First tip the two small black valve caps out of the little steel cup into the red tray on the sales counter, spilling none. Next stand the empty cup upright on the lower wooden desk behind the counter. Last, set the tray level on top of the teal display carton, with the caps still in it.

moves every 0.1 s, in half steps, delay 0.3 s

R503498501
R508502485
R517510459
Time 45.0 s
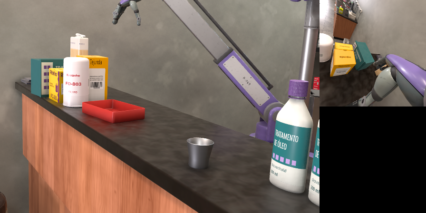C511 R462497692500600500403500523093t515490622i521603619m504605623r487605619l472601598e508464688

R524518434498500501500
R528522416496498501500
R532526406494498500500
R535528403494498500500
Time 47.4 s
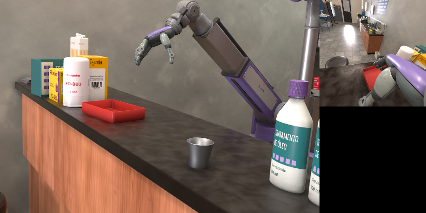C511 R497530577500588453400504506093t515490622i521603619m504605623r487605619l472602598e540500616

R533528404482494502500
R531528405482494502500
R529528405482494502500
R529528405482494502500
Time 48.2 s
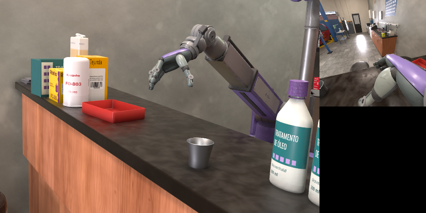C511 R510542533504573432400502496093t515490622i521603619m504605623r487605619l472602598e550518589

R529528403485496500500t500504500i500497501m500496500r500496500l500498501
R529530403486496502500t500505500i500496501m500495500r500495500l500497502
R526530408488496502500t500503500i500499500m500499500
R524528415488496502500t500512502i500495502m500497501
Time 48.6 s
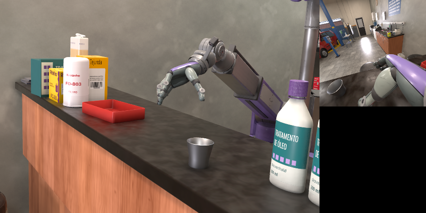C511 R517549511506566425400502493093t515490622i521603619m504605623r487605619l472601598e554527574

R519526425490498501500t500501500i500502500m500498500
R515524439494498500500i500499500
R508516460t500505500i500499501m500499500
R502506487498500501500t501519500i500492502m500496500
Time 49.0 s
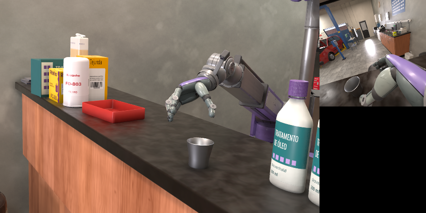C511 R523555491508559420401500490085t515499623i521599621m504601623r488600620l472598600e558536558

Rt500497500i500501500m500501500
Ri500502500m500501500
hold
hold
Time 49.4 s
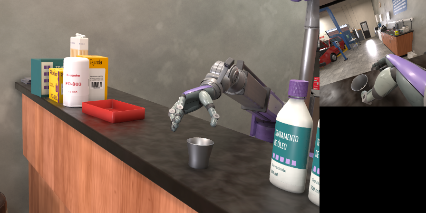C511 R524558483509557419401500489073t515509623i521595621m504597623r488600619l472598600e559540550

R501496502t500499499
R499494504
hold
hold
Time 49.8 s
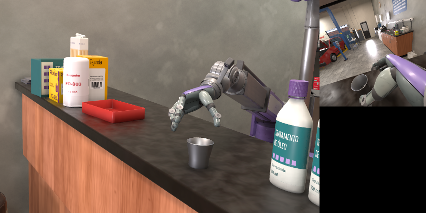C511 R524558483509557419401500489088t515496623i521599621m504599623r488600619l472598600e559540551

R500500500m500501500
R497514484t500501500r500497500l500498501
R496528468t500506501i500497501m500499500r500495500l500496502
R499536456t500501500i500499500m500500499r500499500l500499500
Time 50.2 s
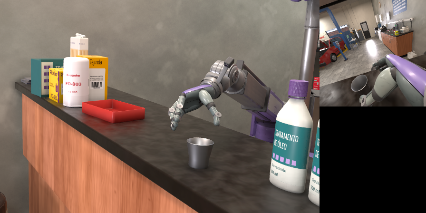C511 R524558484509557419401500489088t515496622i521599621m504599623r488600619l472598600e559540551

R502536453t500503500i500496501m500496500r500498500l500498501
R503530457t500503500i500495501m500495500r500496500
R504524465t500504500m500495500l500498501
R504520474t500504500m500495500r500496500l501498501
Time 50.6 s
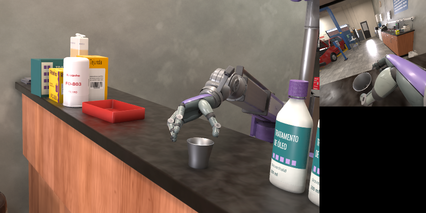C511 R524564476509558419401500489084t515499622i521597621m504599623r488597620l472596601e559544545

R504516478t500503500i500497501m500495500r500496500l501497501
Rt500503500i500497501m500496500
Rt500501500i500496501m499500500l500497501
Rt500505500i500495501m500499500
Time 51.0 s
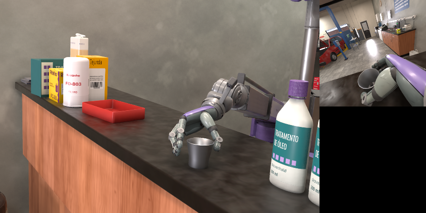C511 R524570468509558419401500489074t515503622i521592622m504593623r488592620l472594603e559549537

R501498502t500501500i500497500m500497500r500498500l500502499
Rt500503500i500497500m500495500r500495500l500501500
Rt500503500m500495500l500501500
Ri500498500m500495500r500495500
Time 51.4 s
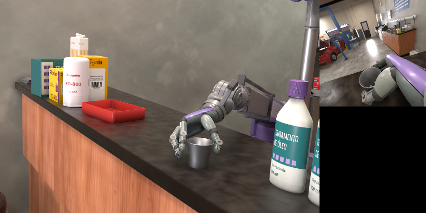C511 R525571467509557419401500489067t515507622i521587623m504590623r488590620l472590604e559550535

Rt500503500i500497500m500495500r500495500l500498501
Rt500503500i500496500m500495500r500495500l500496501
Rt500503500m500495500r500495500l500496501
Rt500498500i500502500m500495500r500495500
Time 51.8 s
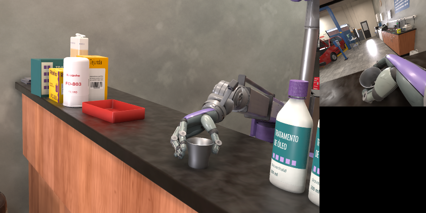C511 R525571467509557419401500489059t515509622i521584623m504584623r488584620l472592603e559550535

Rm500495500r500495500l500501500
Rm500495500r500495500l500503500
Ri500502500m500495500r500495500l500501500
Rm500497500r500495500l500497501
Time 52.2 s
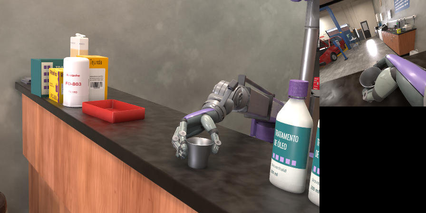C511 R525571467509557419401500489055t515510622i521583623m504577623r488577620l472588604e559550535

Rt500507499i500499500m500499499r500501500l500494502
Rt500512499i500495500m500499499l500491502
Rt500514498i500494500m500497499l500490502
Rt500510499m500493498
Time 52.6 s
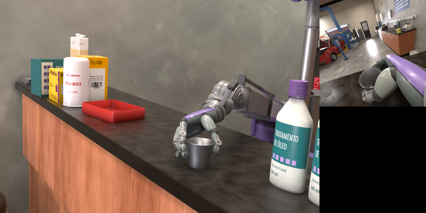C511 R525571467509557419401500489056t515508622i521585623m504574623r488571620l472588605e559550535

Rt500511498i500494500m501490498r500498500l501495501
hold
hold
hold
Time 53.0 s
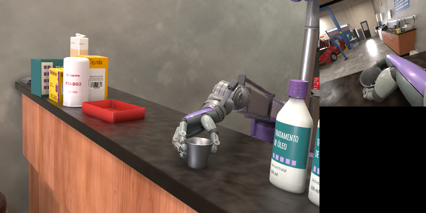C511 R525571467509557419401500489051t516513622i521582623m504576623r488574620l472577607e559550535

R496478514
R488462529503500501500
R478458551507500502500
R471466568511500503500
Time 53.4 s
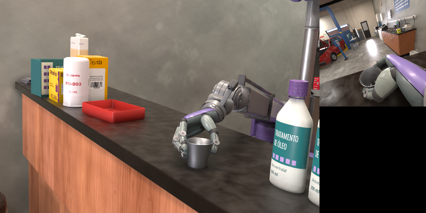C511 R525571467509557419401500489050t516513622i521581623m504576623r488573620l473575608e559550535

R463470585516502504500
R459476592518502503500
R458480593518502505500
R458482595518502505500
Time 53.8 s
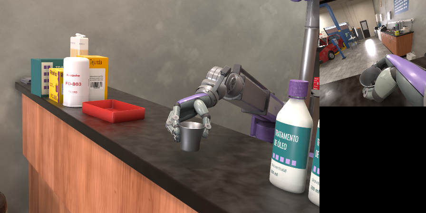C511 R519563479507562422401499490050t516513622i521581623m504576623r488573620l473575608e556543543

R456484595520502504500
R456482595523502506500
R458482593523502506500t498511498m500490498
R456482595523504506500
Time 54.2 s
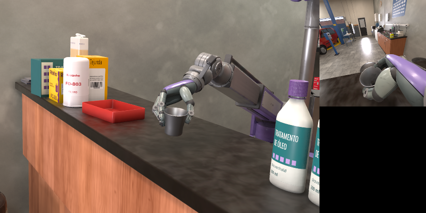C511 R510560499504572431400497491050t516513622i521581623m504576623r488573620l473575608e550536557

R456482595523504506500
R458480593523504506500
R456478595523504506500
R458480593523502506500
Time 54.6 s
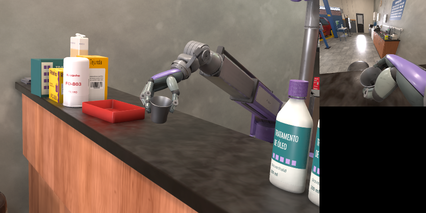C511 R500557519500583444400494492050t515513623i521581623m504576623r488573620l473575608e544529570

R459482592523502506500
R458482595520504504500
R458484595520504504500
R458486593518504505500
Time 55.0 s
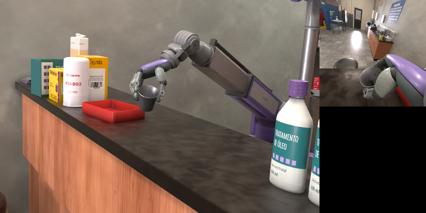C511 R491553540495591458401491493050t515513623i521581623m504576623r488573620l473575608e537523581

R458490593516504505500
R459492597516504504500
R459494597515502502500
R459498597513502502500
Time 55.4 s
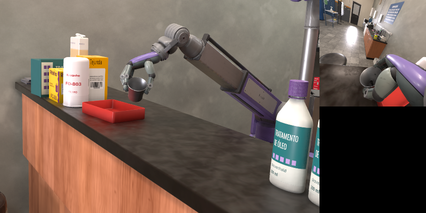C511 R481550560491595471401489495050t515513623i521581623m504576623r488573620l473575608e531518593

R460502594511504503500
R461504596509504503500
R460506594509502501500
R459510597509502501500
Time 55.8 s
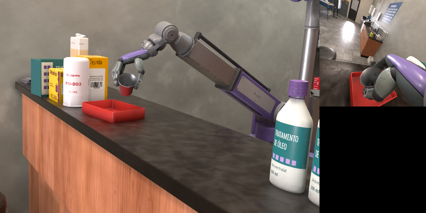C511 R472550581489598481401488495050t515513623i521581623m504576623r488573620l473575608e524517607

R461514590507502502500
R464516580505502503500
R468518566504502501500
R476518549
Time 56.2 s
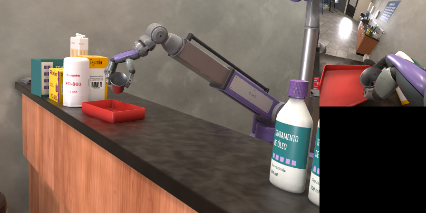C511 R463553601487598487401487496050t515513623i521581623m504576623r488573620l473575608e517518621

R487510525
hold
R503496501501502502500
hold
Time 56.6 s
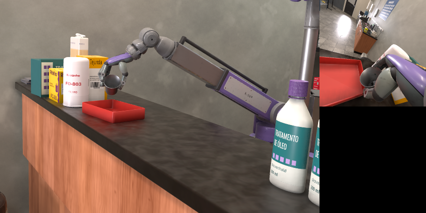C511 R456557614487599489401487496050t515513623i521581623m504576623r488573620l473575608e511522632

hold
R503498503
hold
R505498503
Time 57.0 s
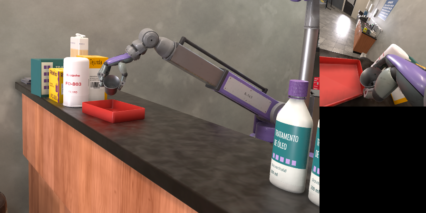C511 R456557614486599490401486497050t515513623i521581623m504576623r488573620l473575608e511523632

hold
hold
Rt500512498i500496500r500498499
hold
hold
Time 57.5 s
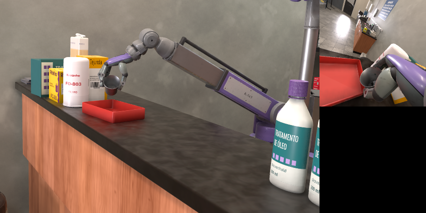C511 R456557614486599490401486497050t515513623i521581623m504576623r488573620l473575608e511523633

R505498490511500501500
R507500475524500503500
R508500466531500505500r501500500
R508500466535500506500
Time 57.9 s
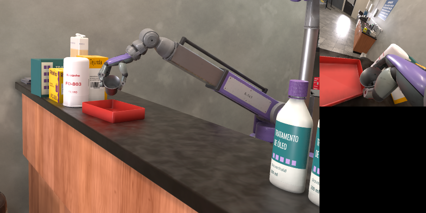C511 R456557614486599491401486497050t516513623i521581623m504576623r488572619l473575608e511523633

R508502470535500506500
R506502471535500506500
R506502473537500505500
R506500473537500505500
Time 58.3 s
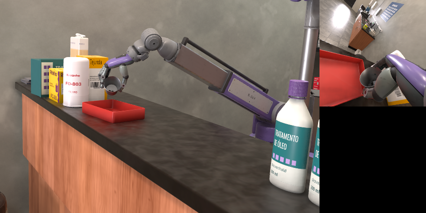C511 R457558608483597514402484494050t516513623i521581623m504576623r488573619l473575608e513523619

R507500475535500504500
R506502477535500504500
R506502479535500506500
R506502479535500506500
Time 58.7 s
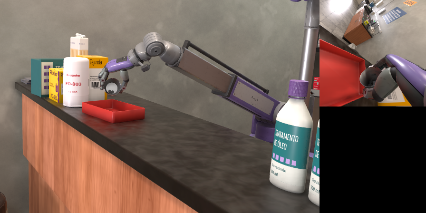C511 R458558602479589540402482489050t516513623i521581623m504576623r488573619l473575608e514526604

R505502482537502505500
R504502484535502506500
R504502484535500506500
R504504486537500503500
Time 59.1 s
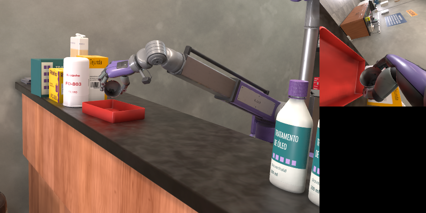C511 R459559598476575562403482484050t516513623i521581623m504576623r488573619l473575608e516531591

R505504488537500503500
R505504488535500504500
R503502491531500505500
R503504491526500504500
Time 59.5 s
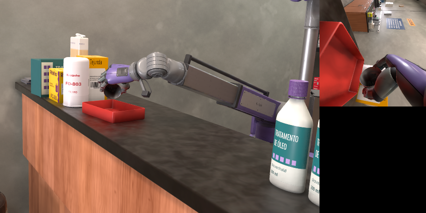C511 R459559595474555580403484480050t516513623i521581623m504576623r488573619l473575608e517539580

R504502492524500503500
R503502497520500502500
R502500499511500501500
hold
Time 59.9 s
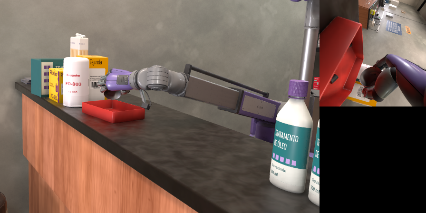C511 R459559593473535590404485477050t516513623i521581623m504576623r488573619l473575608e518547574

Rt498512498r499500500
hold
hold
hold
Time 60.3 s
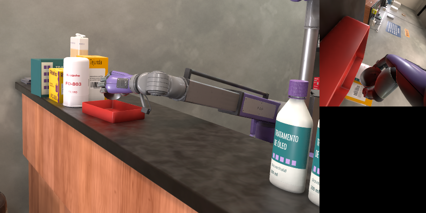C511 R459559592473528592404486476050t516513623i521581623m504576623r488573619l473575608e518551572

hold
hold
hold
hold
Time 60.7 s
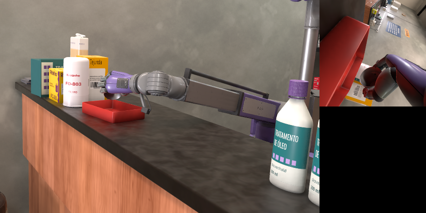C511 R459559592473528592404486476050t515513623i521581623m504576623r487573619l473575608e518551572

R517480522493498498500
R534464544486494494500
R554466567476490489500
R565478580471488486500
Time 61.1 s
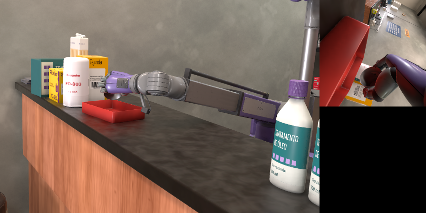C511 R460559593473529592404486476050t515513623i521581623m504576623r487573619l473575608e518551572

R569486588470488484500
R568492590469490482500
R566496593469490480500
R565498595469490480500
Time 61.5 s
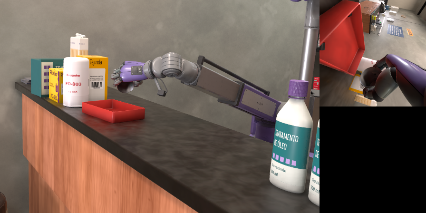C511 R471554607469547583405490470050t515513623i521581623m504576623r487573619l473575608e529540589

R561502596471490480500
R559506595470490478500
R559510597470492476500
R557512597472492477500
